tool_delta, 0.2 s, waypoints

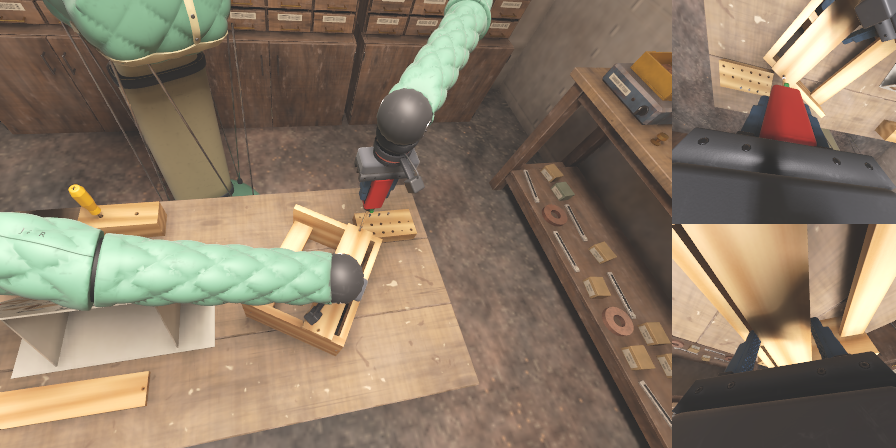R 101 721 276, 13 94 33, -93 0 37, 69. L 158 558 421, 0 100 0, -98 0 -19, 42. Base. Camera 868, 11 85 51, 99 -13 0

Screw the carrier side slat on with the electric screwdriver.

R503500509500501500490 L500500509500500500490 B500500500
